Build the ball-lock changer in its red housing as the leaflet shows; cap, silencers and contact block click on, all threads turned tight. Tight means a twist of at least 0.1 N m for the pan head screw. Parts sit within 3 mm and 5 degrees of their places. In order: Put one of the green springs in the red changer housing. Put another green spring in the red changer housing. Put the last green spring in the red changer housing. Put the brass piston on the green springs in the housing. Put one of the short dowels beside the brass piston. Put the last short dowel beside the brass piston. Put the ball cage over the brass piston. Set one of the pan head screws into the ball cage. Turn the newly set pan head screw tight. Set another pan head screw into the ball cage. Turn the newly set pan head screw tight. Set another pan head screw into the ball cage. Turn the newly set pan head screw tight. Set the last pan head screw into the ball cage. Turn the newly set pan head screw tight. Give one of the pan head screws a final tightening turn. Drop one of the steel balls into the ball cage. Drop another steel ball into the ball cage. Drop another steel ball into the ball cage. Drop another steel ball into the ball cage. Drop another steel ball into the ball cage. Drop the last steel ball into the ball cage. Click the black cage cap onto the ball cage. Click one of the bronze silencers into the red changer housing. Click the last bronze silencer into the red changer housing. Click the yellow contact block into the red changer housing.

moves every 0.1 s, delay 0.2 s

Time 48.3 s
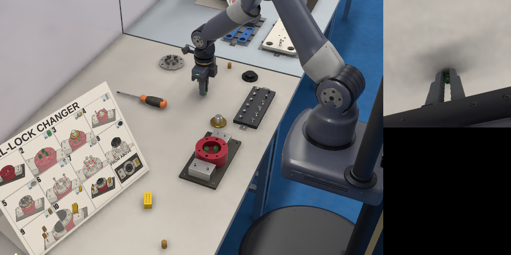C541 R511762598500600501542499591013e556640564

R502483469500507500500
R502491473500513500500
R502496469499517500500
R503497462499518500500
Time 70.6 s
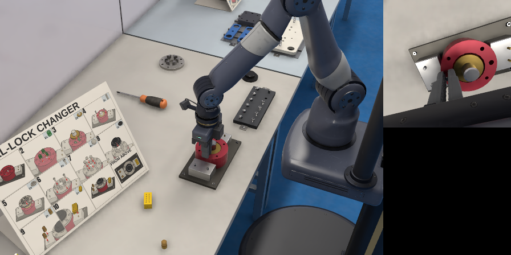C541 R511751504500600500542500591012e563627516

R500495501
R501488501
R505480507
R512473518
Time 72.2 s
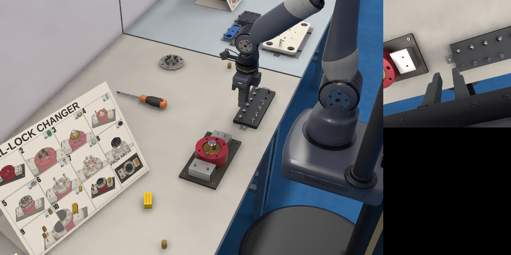C541 R543739553499600499542501591022e592616532

R529500546
R529501547
R530503547
R530507546
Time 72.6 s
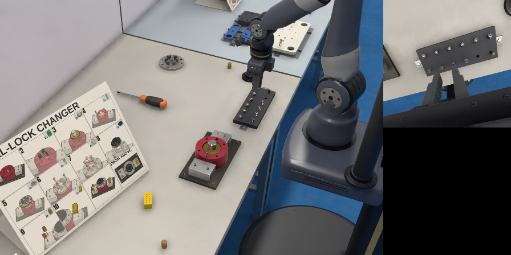C541 R556739573499600500542501591022e596616536

R526517542
R521530534
R514535523
R507531511
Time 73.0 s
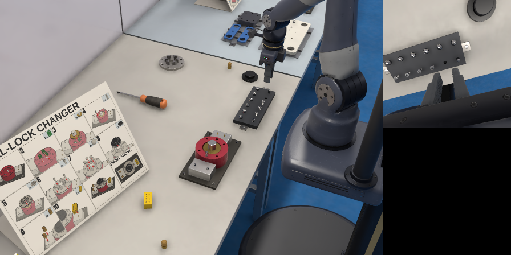C541 R568744591499600500542500591022e595617546

R502522504
R500510500
hold
hold
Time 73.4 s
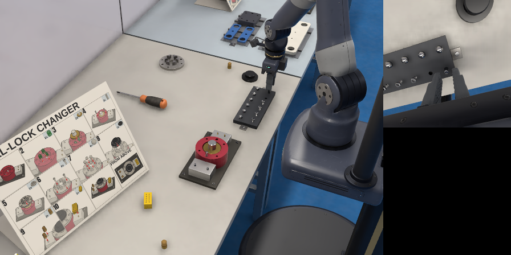C541 R570756596500600500542500591022e589623560

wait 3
R500500500
hold
hold
R500510500
R500519500500500500478
R500515499
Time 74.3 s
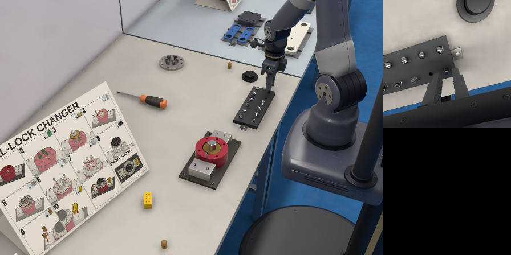C541 R570756595500600501542499591022e589623560

hold
hold
hold
hold
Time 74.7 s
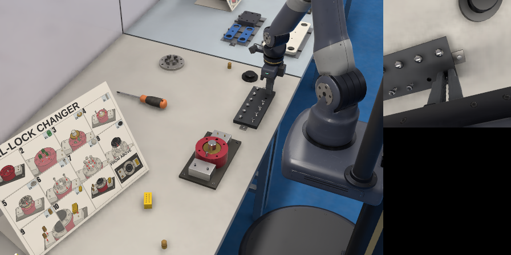C541 R570761595500600501542499591007e586626565

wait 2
R500485501
R499472498
R492468486
R482473473
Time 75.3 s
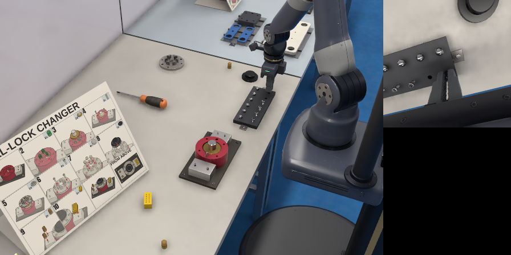C541 R570757596500600501542499591006e587624563

R475481464
R472489458
R470493456
R469494455
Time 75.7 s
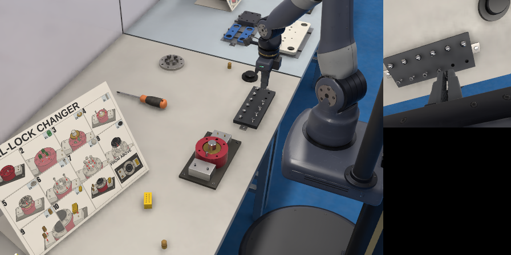C541 R562747583500600501542499591006e591619548

R469495455
R469495454
R469494455
R468494455
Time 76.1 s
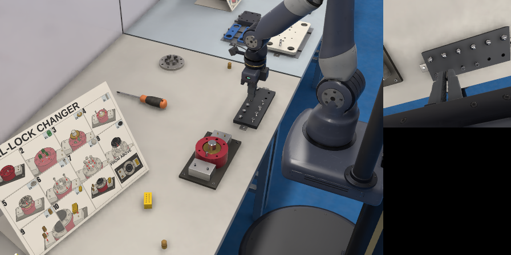C541 R548744564500600501542499591006e590617538

R468495455
R469495455
R469496455
R469498455
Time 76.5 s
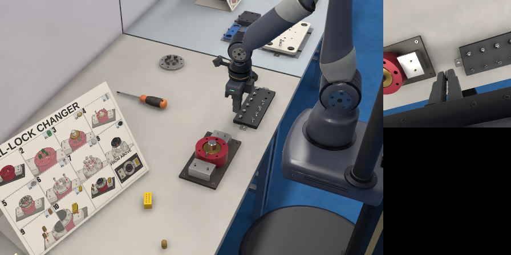C541 R535742544500600501542499591006e586617532

R471504459
R476511467
R486516480
R496517493
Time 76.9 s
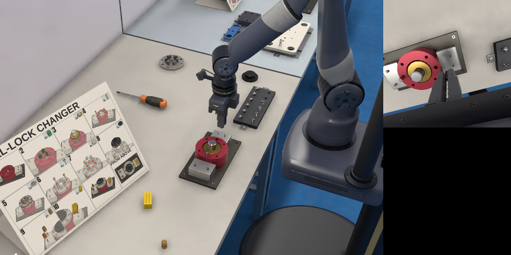C541 R522742526500600501542499591006e578619527

R500511500
hold
hold
hold
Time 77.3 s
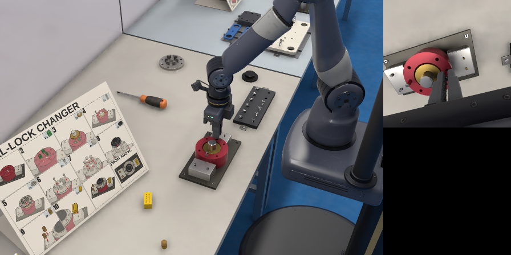C541 R519748522500600500542500591006e571622525

hold
R501501501
R501502501
R501503500
R500504500
R500504500
R501505500
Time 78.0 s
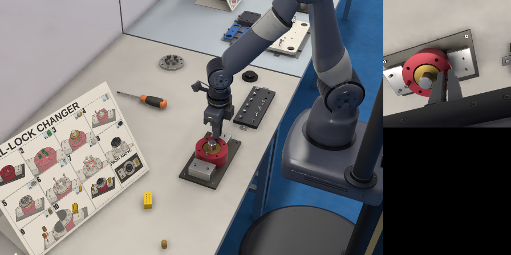C541 R519749522500600500542500591006e570622525

R501504500
R501503500
hold
hold
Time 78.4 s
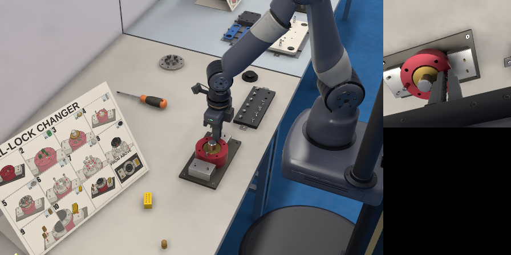C541 R519751522500600500542500591006e568623525

hold
R501500500500500500510
R501500500500500500509
hold
